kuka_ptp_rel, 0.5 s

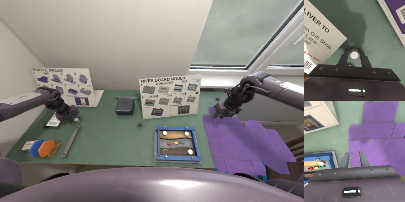R joints 102 73 -118 99 -73 1 -63, 437 -409 134, 0 0 -100, -3 -100 0, 32. L joints 82 59 -122 55 -54 18 -48, 476 554 18, 0 0 -100, 64 -77 0, 37. Torso joints 746. Base. Head 0 52. Camera 131 0 690, 61 0 -79, 0 -100 0

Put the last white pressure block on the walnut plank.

L: PTP_REL {A1 -0.06, A2 -0.23, A3 -0.05, A4 -0.35, A5 -0.11, A6 0.23, A7 -0.05}
L: GRIP(19.9)
